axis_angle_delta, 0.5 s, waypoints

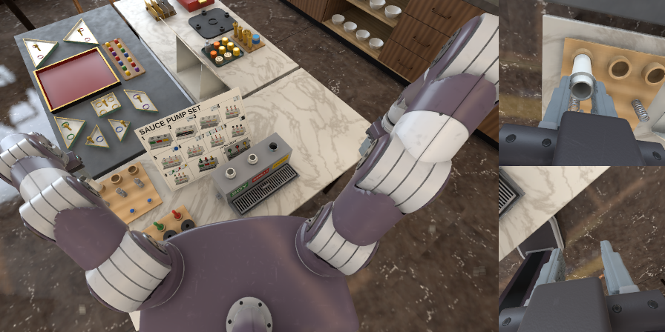R 331 -455 1070, -1 0 -100, 1 -100 0, 48. L 457 562 907, -1 0 -100, 46 -89 -1, 30. Base. Camera 6 -8 1696, 46 -7 -89, -15 -99 0

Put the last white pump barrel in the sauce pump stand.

right position: 0.0 0.0 0.0
left position: -1.8 -7.2 5.3; rotation: -0.45 -0.18 0.88 0.6; gripper: 2.4
base: 0.0 0.0 0.0
